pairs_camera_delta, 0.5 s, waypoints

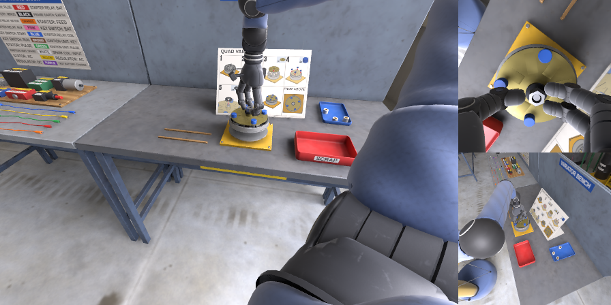R 79 -161 782, 0 77 63, -34 -59 73, 26, tips 0 -25 159, 15 24 160, -15 24 160. Base. Head -43 39. Camera 483, 0 -78 -63

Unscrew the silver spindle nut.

position x=-1 y=+0 z=+0 rotation rx=+0.3 ry=+1.3 rz=+1.4 grip=+1 thumb thumb_x=+0 thumb_y=+0 thumb_z=+0 index index_x=+0 index_y=+1 index_z=+0 middle middle_x=+0 middle_y=+0 middle_z=+0
